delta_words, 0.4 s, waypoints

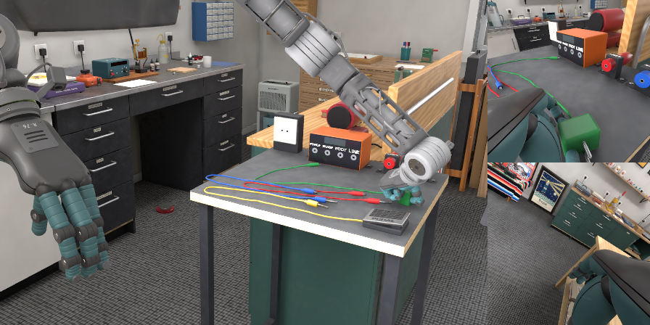R -190 261 482, 0 100 0, 75 0 -66, 96, tips 15 -12 123, 21 106 124, 4 106 125, -13 107 122. L 416 499 1157, 38 87 30, 65 -2 -76, 17, tips 18 -24 107, 19 -68 108, 6 -44 63, -11 -43 56. Base. Camera 508, 0 33 95, 100 -1 0

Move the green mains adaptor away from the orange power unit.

R right 0 L right 0 open 13t498510500i500488499m500501505r500501504 B500500500
